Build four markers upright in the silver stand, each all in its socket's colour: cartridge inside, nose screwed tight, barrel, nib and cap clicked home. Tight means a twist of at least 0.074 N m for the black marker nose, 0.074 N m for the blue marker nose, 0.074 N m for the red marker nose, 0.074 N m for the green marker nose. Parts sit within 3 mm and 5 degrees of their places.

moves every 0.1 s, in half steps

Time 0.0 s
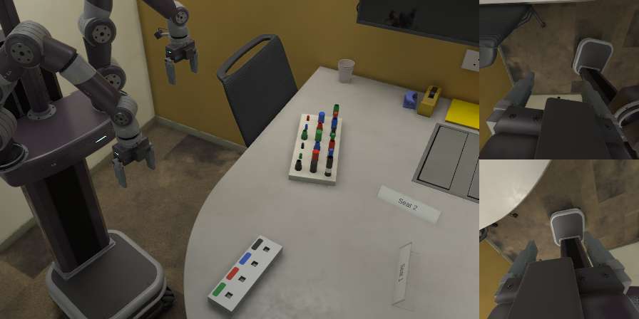C541 R423735505500600500433500426094e374629506 L449715609499600500433499426094e403613583

R497498499 L497498499
R497494499 L497492499
R497480499e500482500 L499478498e500482500
R499462498e500464500 L499462498e500464500
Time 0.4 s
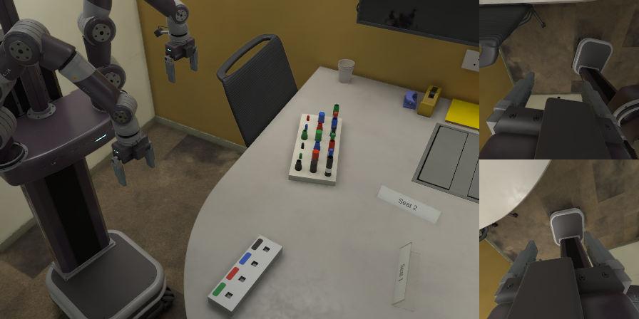C541 R423732505500600500433500426094e374627506 L449712609499600500433499426094e403612583

R499450498e500454500 L497450499e500454500
R497448499e497454499 L497448499e496456498
R497452499e497456499 L497450499e497458499
R497460499e503460501 L497460499e504458502
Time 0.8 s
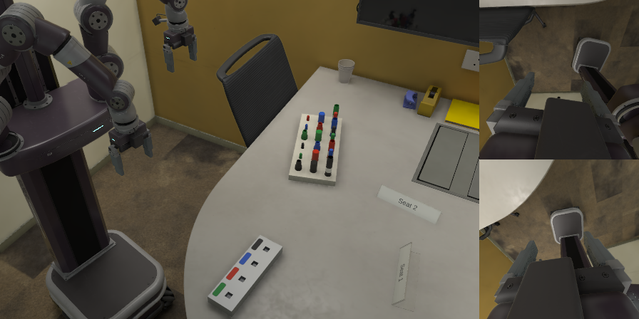C541 R423722505500600500433500426094e373617506 L449701609499600500433499426094e402602582

R497474499e507468500 L497476499e511464505
hold
R499500498
hold
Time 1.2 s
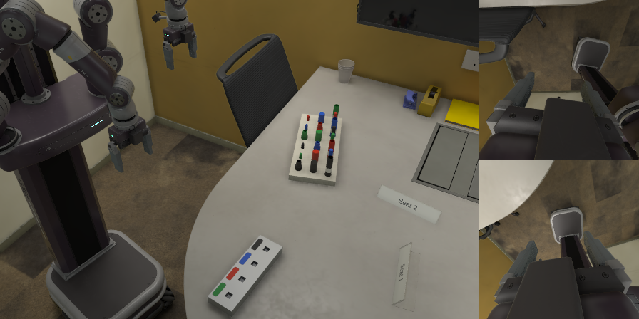C541 R423720505500600500433499426094e374614506 L449700609499600500433499426094e403598583

hold
hold
B501501499
B506507496
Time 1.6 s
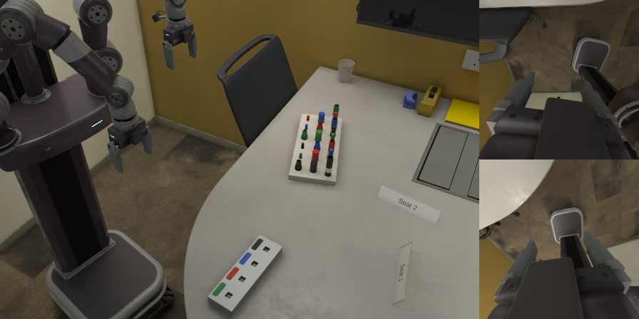C541 R423720504500600500433500426094e374614506 L449699608499600500432499426094e403598583

B512515492
B520523488
B526530484
B532536480
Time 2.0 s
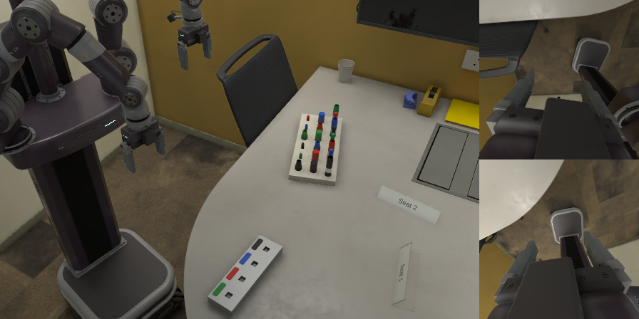C541 R434720503500600500430500429094e384614506 L465699606500600500430500429094e416598582

B537542476
B542546474
B544550472
R502500499 B546551472
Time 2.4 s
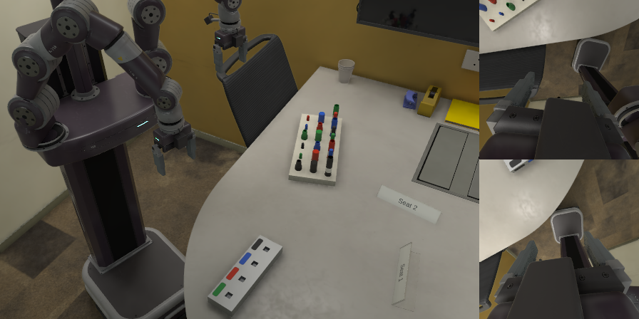C541 R457720499500600500425500434094e406614506 L496700599499600500424499435094e443598580

B546552471
B546551471
B544549472
B541546474
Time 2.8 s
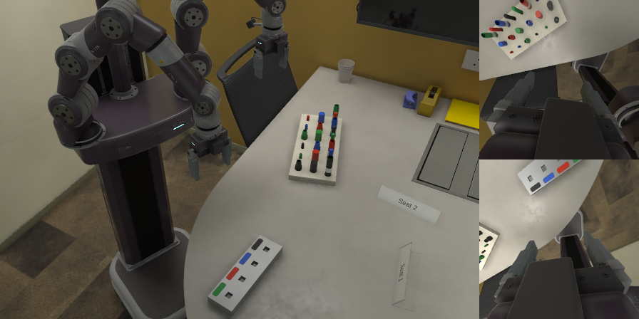C541 R481720493500600500419499441094e431614504 L528700589499600500419499441094e474598574

B537542477
B532536480
B526529484
B518522488
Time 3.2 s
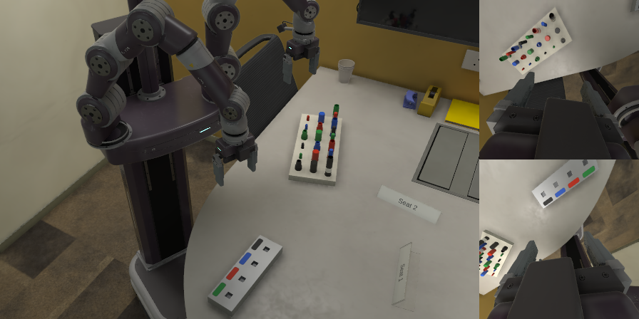C541 R497720487499600500416499445094e448613501 L549700581499600500416499446094e495598568

B511514492
B505506497
hold
hold
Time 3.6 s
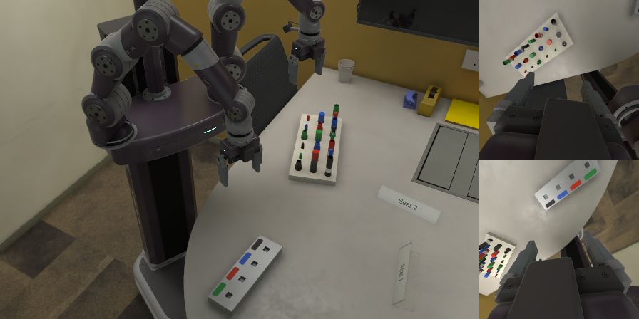C541 R499720487500600500416500446094e452613501 L551699580499600500415499447094e500598567

hold
hold
hold
hold
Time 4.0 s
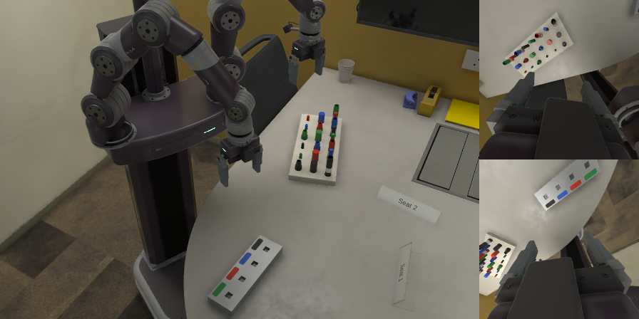C541 R499720487499600500416499446094e453614501 L552700580499600500415499447094e501598567

hold
hold
L502504506500492500460
L509514513500484500460
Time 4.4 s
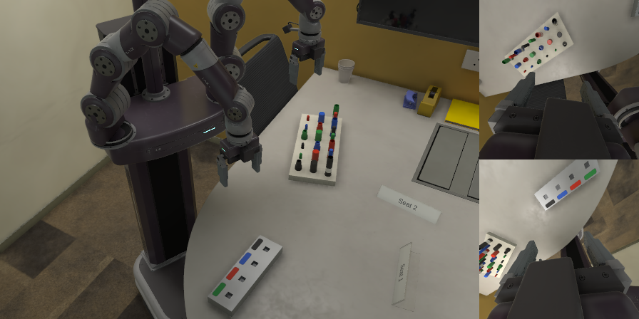C541 R499720487500600500416500446094e453614500 L552700581499600500418499443076e501598568

L520526525500474500460
L530538538500466500481
L542552551500462500500
L546562561502462499500
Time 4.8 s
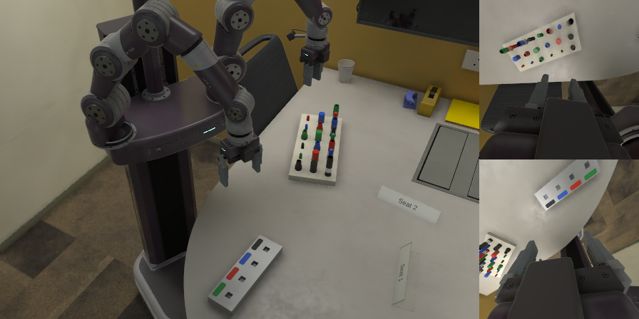C541 R499720487500600500416500446094e453614500 L560710590499600499434498425042e513601573

L549568566502462499500
L547568567502462499500
L549568569501462497500
L549568569502464496500
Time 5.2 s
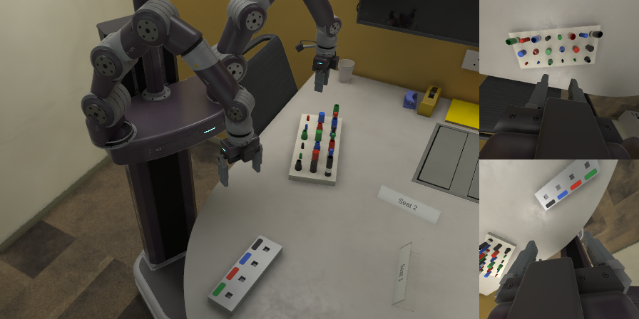C541 R499720487500600500416500446094e453613500 L571724604499600499457498410042e530612584

L547568570503464498500
L545568571503462498500
L545568571502462499500
L545568574502462499500
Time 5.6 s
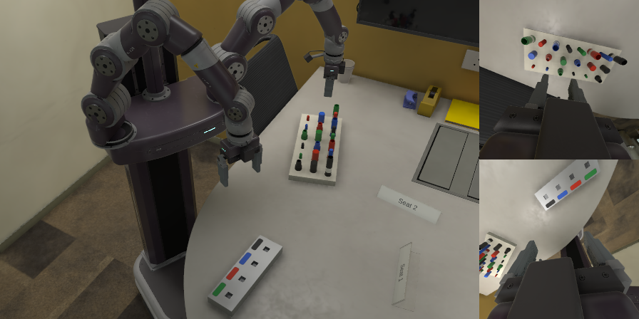C541 R499720487500600500416500446094e452613500 L581739619499600499482499402042e542626595

L545568574501462497500
L544568572502462496500
L541568571503462498500
L539566568502462499500
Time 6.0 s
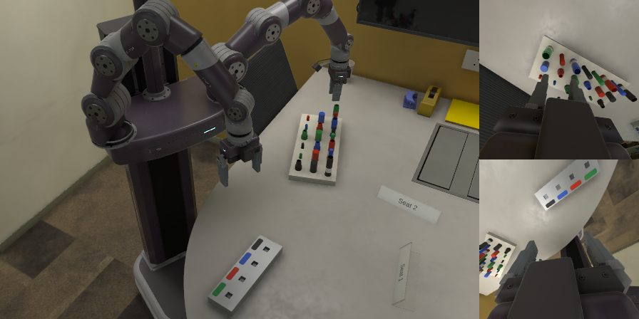C541 R499720487500600500416500446094e452613500 L590754634499600499510499400042e549645605

L532560558501462497500
L523554545502464496500
L513538527503470498500
L506524513502478499500
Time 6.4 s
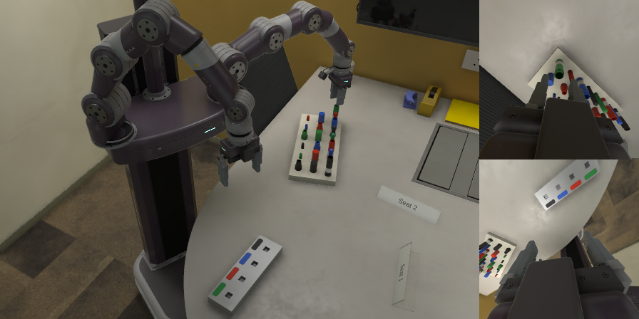C541 R499720487500600500416500446094e452613500 L595764642500600500533500406042e552661611

L502510503502488499500
hold
hold
hold
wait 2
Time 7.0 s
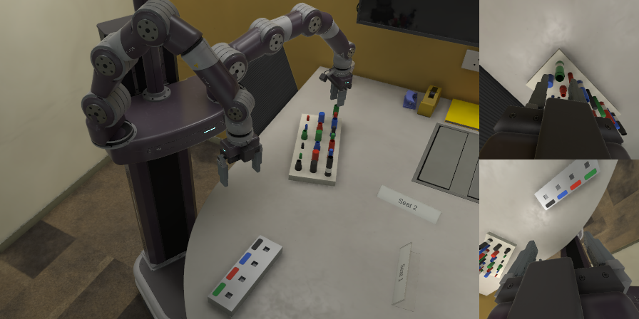C541 R499720487500600500416500446094e452613500 L595765642500600500536500407042e552663611

hold
L497496499
hold
L497496499
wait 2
L499504498
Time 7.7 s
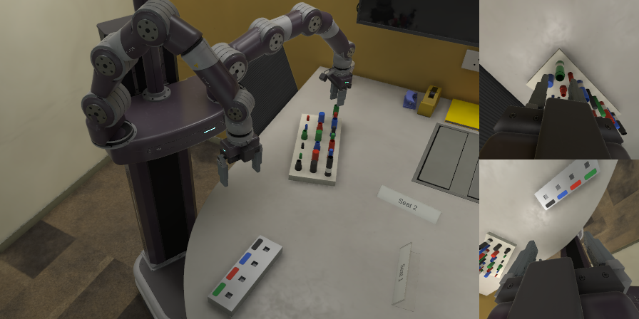C541 R499720487500600500416500446094e452613500 L595765642500600500536500407042e552663611

L499510498
L499516498
L498520497
L498518497
